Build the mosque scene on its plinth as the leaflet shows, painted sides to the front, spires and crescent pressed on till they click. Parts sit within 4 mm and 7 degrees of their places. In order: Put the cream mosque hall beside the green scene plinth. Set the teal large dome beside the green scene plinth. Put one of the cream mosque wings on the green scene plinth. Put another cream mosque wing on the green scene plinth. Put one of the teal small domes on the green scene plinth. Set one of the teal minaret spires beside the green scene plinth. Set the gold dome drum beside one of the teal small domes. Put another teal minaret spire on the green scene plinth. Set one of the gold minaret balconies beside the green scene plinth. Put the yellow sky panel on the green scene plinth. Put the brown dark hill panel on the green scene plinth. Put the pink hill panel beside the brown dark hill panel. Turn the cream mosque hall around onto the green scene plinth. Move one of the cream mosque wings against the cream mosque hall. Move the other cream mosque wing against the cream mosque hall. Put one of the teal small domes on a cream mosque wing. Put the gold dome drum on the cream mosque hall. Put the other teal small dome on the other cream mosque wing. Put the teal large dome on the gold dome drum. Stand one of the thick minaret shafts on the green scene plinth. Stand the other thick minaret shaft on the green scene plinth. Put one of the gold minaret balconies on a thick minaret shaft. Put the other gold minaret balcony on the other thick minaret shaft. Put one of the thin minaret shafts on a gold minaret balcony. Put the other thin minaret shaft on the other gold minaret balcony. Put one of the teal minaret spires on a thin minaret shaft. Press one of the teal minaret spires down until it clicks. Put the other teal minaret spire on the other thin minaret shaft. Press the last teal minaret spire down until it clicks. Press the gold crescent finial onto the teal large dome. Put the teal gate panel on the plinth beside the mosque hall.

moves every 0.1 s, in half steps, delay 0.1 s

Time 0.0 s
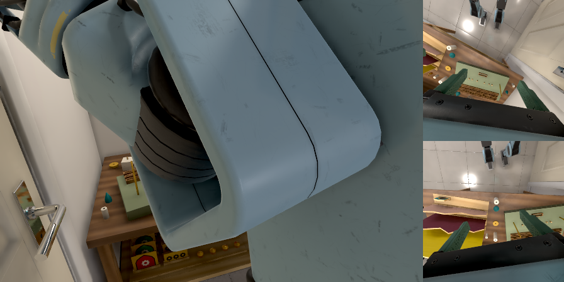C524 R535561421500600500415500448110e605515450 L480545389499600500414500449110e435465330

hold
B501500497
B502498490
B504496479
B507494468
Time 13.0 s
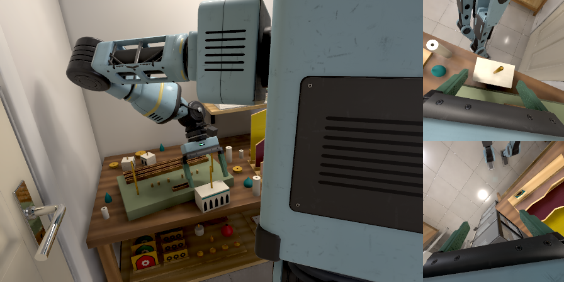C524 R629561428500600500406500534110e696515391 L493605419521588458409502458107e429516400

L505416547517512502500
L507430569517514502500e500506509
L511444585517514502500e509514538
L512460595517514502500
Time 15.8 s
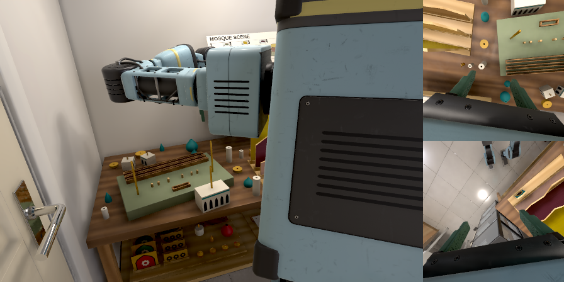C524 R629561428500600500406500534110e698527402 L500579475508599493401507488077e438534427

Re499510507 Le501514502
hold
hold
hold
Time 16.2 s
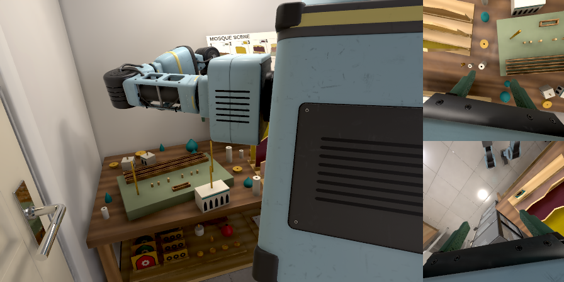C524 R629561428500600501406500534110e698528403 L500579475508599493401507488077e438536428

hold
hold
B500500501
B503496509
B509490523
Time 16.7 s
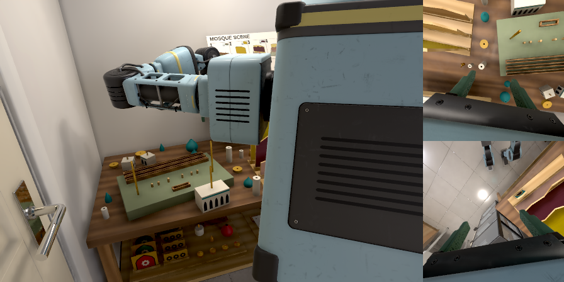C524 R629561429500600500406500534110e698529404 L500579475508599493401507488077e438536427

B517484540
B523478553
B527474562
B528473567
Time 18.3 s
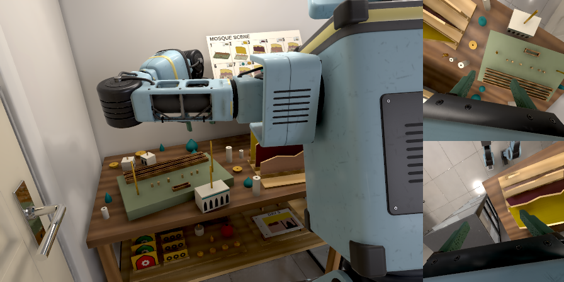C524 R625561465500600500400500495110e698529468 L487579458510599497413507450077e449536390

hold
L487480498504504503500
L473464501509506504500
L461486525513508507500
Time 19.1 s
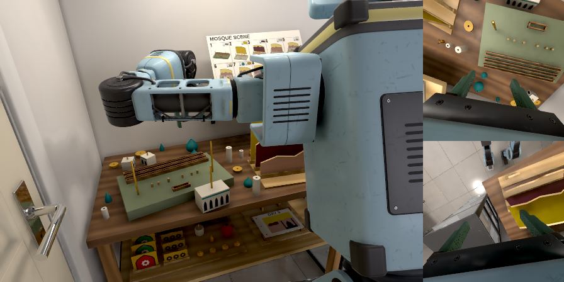C524 R625561465500600500400500495110e698529468 L476582473503600509408506461077e449536395

L477548589516512509500
L480552587516512509500
L485556587516512509500
L490560584516512509500
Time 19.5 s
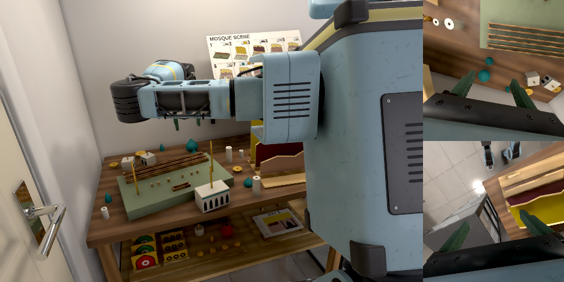C524 R625561465500600500400500495110e698529468 L473591490499598518405504469077e450539404

L494562582516512509500e515512553
L497562576515510508500e515516546
L498556569515510508500e516520543
L501548554512508505500
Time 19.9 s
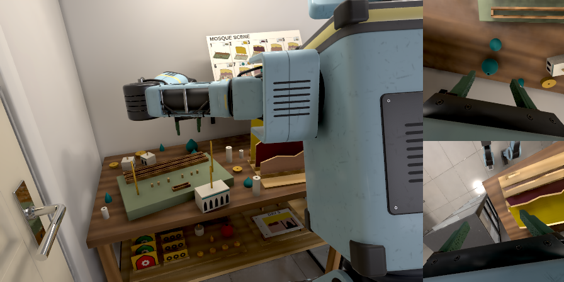C524 R625561465500600500400500495110e698529468 L471604507495596529403502477077e453542415

L503536539509506504500
L502520521
hold
hold
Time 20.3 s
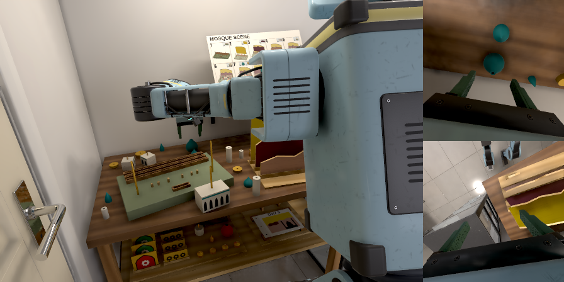C524 R625561465500600500400500495110e698529468 L472611514493594534402500481077e456546421

hold
L504522503
L505544504500502500500
L504554503
L501550502
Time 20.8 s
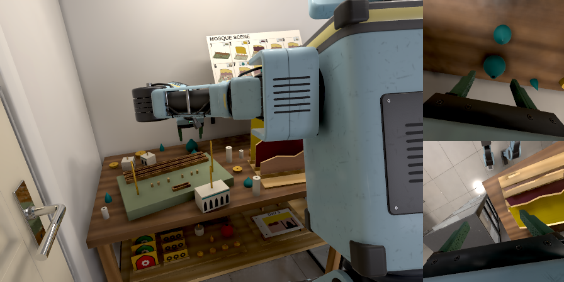C524 R625561465500600500400500495110e698529468 L472615514493594534402500481077e456547422

L500542500
L500530500
L499520498
L500512500
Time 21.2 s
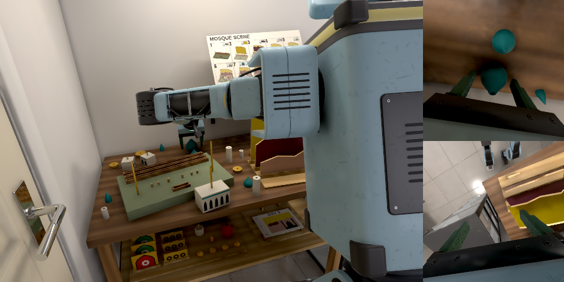C524 R625561465500600500400500495110e698529468 L472625514494594534402500482077e457551423

hold
hold
L499500498501500502460
L499500498501500502460
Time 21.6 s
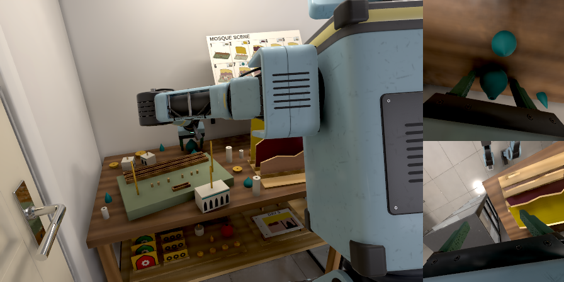C524 R625561465500600500400500495110e698529468 L472626514494594534402500482077e458551423

L500500500500500500460
L500500500500500500460
L500500500500500500490
L500500500500500500490
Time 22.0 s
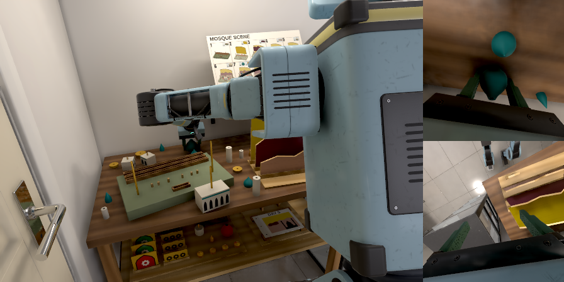C524 R625561465500600500400500495110e698529468 L472626514493594535402500482054e458551423

L500500500500500500490
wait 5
L494474489500494500500
L489448474500486500500
L479434452500480500500
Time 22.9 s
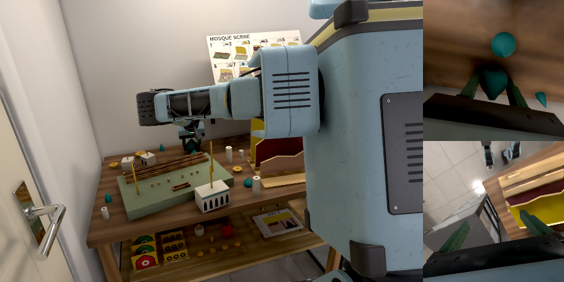C524 R625561465500600500400500495110e698529468 L472624513492594534402499480054e457550422

L472434434499476498500
L467436425499474498500
L468438422500474500500
L467436420500474500500
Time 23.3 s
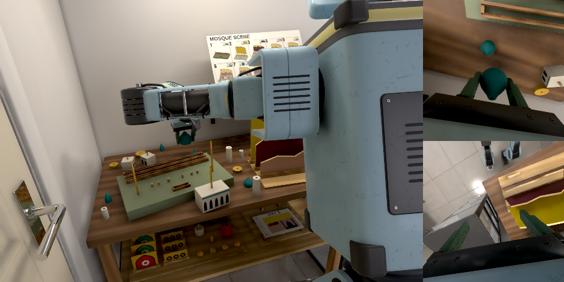C524 R625561465500600500400500495110e698529468 L465608498486594533408500461054e450542405

L467436420499474498500
L465436421499474498500
L465438421498474501500
L466440418498474501500
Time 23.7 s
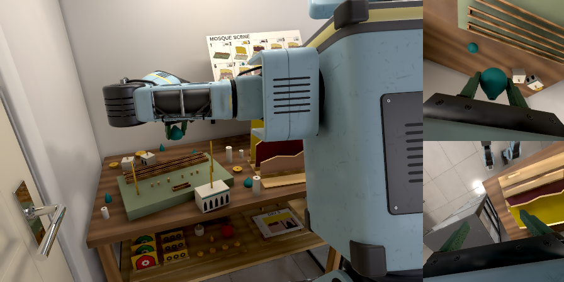C524 R625561465500600500400500495110e698529468 L458595481480593530417500444054e449536388

L466440418499474498500e504488421
L464444415499472498500
L463452413500472500500
L461460410498474501500
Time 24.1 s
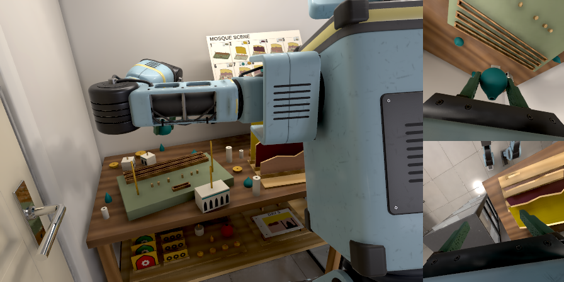C524 R625561465500600500400500495110e698529468 L451583465476594526428500431054e450534375

L460464406499474498500
L460472403500474500500e530494416
L460480403500474500500e534500419
L460488403500474500500e539500423
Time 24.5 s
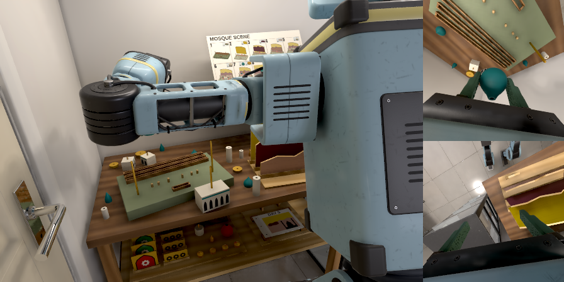C524 R625561465500600500400500495110e698529468 L442575442471594520445500416054e457532352

L459492402498474501500e542498426
L459498400498474501500e546500428
L459502402499472498500e547500435
L460514403499472498500e549502438
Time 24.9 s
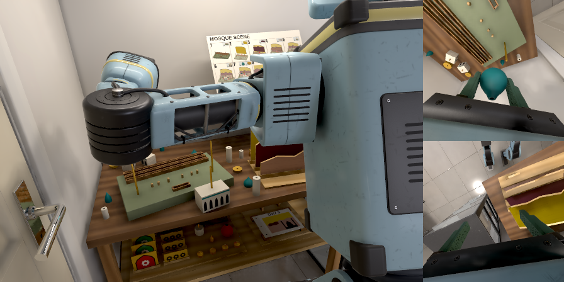C524 R625561465500600500400500495110e698529468 L434574424468594514460500408054e465532340

L462528407500474500500e548506445
L467548416500474500500e544510454
L471566427500474500500e534514466
L478584446498474501500e519520481
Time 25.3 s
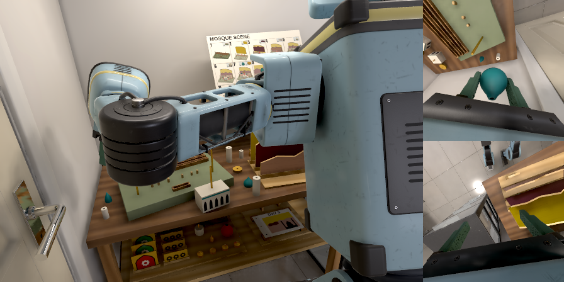C524 R625561465500600500400500495110e698529468 L426580404466594507480500402054e475534328

L486594465498474501500e507522492
L493602483500474500500e494526505
L498602492500474500500e488530511
L501598497500476500500e482532518
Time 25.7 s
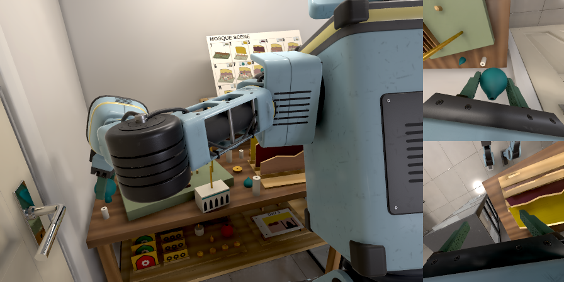C524 R625561465500600500400500495110e698529468 L422600395466594500499500400054e477539326

L501592497500476500500e484532517
L502574499501482502500e488528515
L502554499501488502500e490518512
L502528499500494500500e495512507
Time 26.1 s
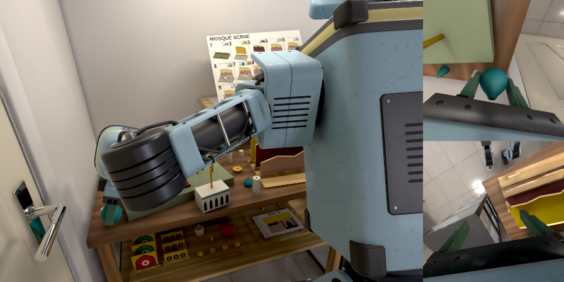C524 R625561465500600500400500495110e698529468 L422621394465594494517500401054e473546331

Le497504504
L502500499
hold
L500502500
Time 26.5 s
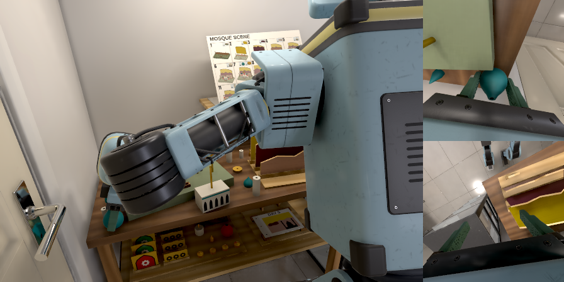C524 R625561465500600500400500495110e698529468 L422623394466594493519500402054e472547331

L495510503
L490516503
L492514502
L498508501
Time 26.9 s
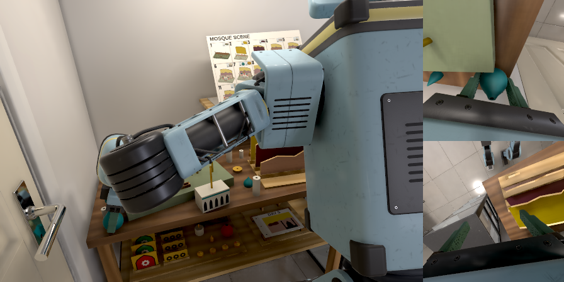C524 R625561465500600500400500495110e698529468 L421626394466594493519500402054e471547332

hold
L500506500
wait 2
L500500500500500500500
hold
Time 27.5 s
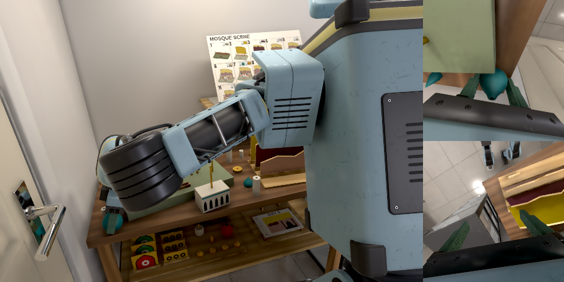C524 R625561465500600500400500495110e698529468 L421626394465594493519500402054e471547333

hold
hold
L500500500500500500512
hold
hold
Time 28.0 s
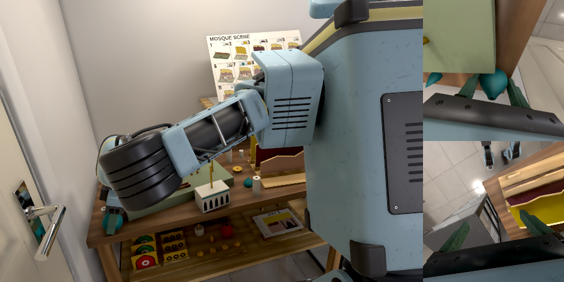C524 R625561465500600500400500495110e698529468 L421626395465594493519500402066e471547333

hold
hold
L500482500502500499500
L500454500e508486489
L500426500501502497500e510478485
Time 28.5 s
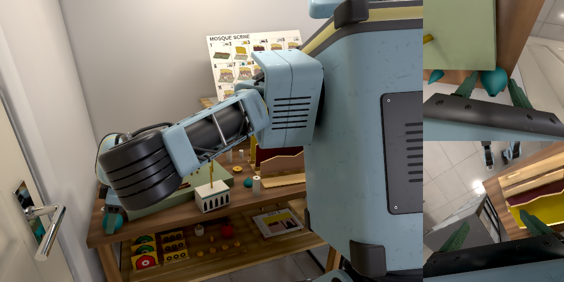C524 R625561465500600500400500495110e698528468 L421621395466594494519500402066e472545331

L501406502500504496500e510474485
L515412512499508494500e505476493
L533430528498512492500e496482505
L523462556499514489500e471490531
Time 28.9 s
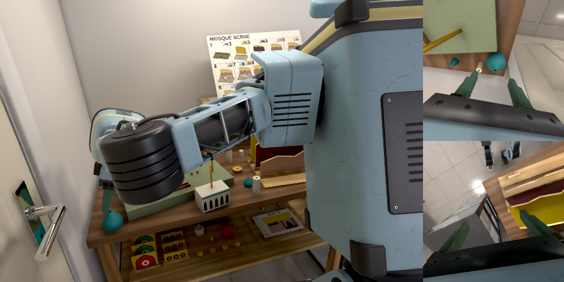C524 R625561465500600500400500495110e698529468 L423605396469595495514500401066e473541329

L498492587501514488500e444500566
L480508603499514489500e434502585
L475512603499514489500e440504588
L475510603501514488500e446502594
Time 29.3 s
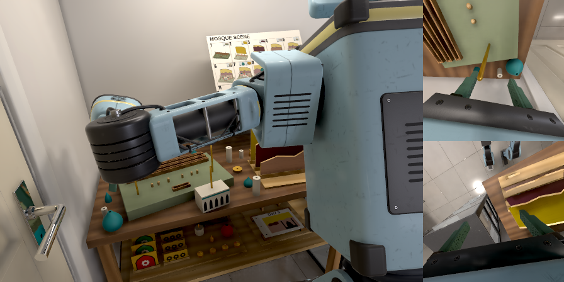C524 R625561465500600500400500495110e698528468 L423603415476597497503498400066e464540341

L474508602501516488500e455500594
L474508602500516491500e458498601
L474512602500514491500e468498603
L474506604502514490500e475490606
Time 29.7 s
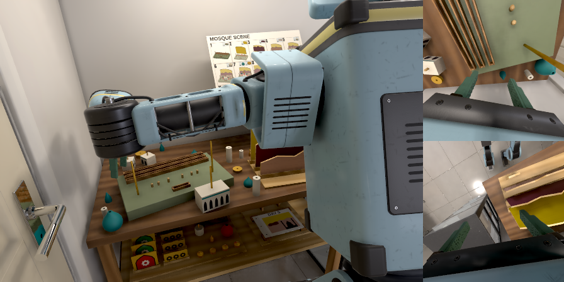C524 R625561465500600501400500495110e698528468 L416605440485599500491499400066e451540368

L476516601499516489500
L477514602502516490500
L478518600500514491496
L481518596500514491500
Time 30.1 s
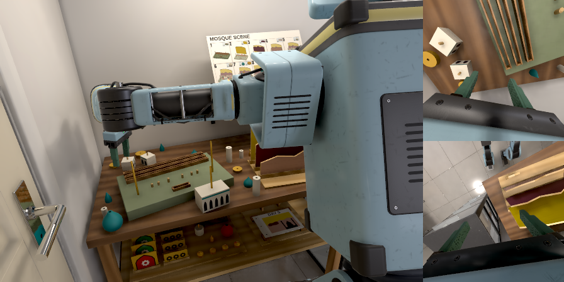C524 R625561465500600500400500495110e698529468 L412608462494600501479499402062e449538393

L482520591500514491500
L485518575501510493500
L489516560502508495500
L493510538501506497500
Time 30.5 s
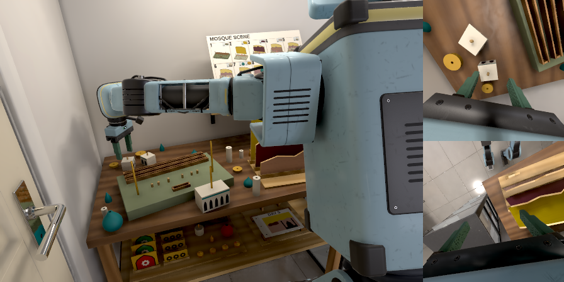C524 R625561465500600500400500495110e698529468 L409612479501600501471501404062e454541418

L497506515
hold
hold
L499500498500498500500
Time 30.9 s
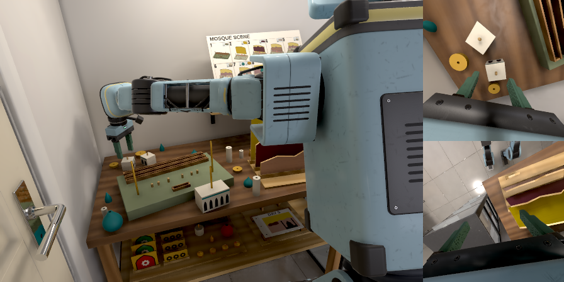C524 R625561465500600500400500495110e698529468 L408613481501600501470501405062e456542421

L504502495500486500500e495490491
L509506491498472501500
L506510490498466501500
L503516494498466501500
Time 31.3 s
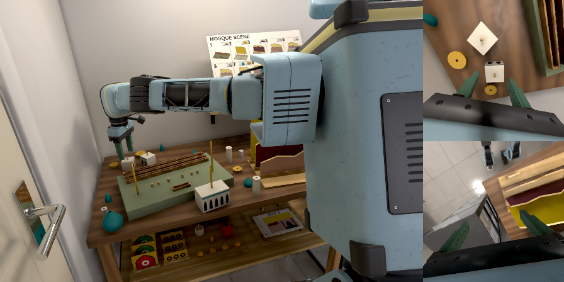C524 R625561465500600500400500495110e698529468 L410614480500600500487500401062e455541419

L501522497498466501500
L500524500498468501500
L500528500500480500500
L500532500501492502500
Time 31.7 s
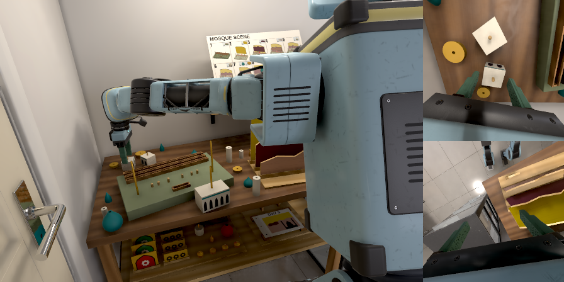C524 R625561465500600500400500495110e698529468 L410618479500600499507499400062e455542420

L500526500
L500512500
L500504500
hold
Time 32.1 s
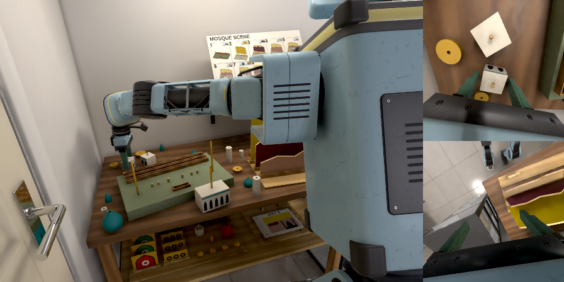C524 R625561465500600500400500495110e698529468 L410623479499600500509500400062e456545421

hold
L500500500500500500460
L500500500500500500460
L500500500500500500460
L500500500500500500460
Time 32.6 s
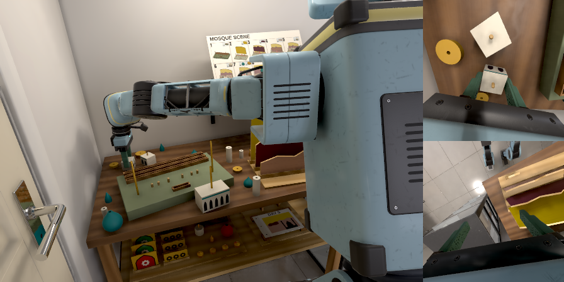C524 R625561465500600500400500495110e698529468 L410623479499600500509500400045e456545421

L500500500500500500490
L500500500500500500490
L500500500500500500490
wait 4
L507474492500508500500
L514446479499516498500
L523432463499522498500
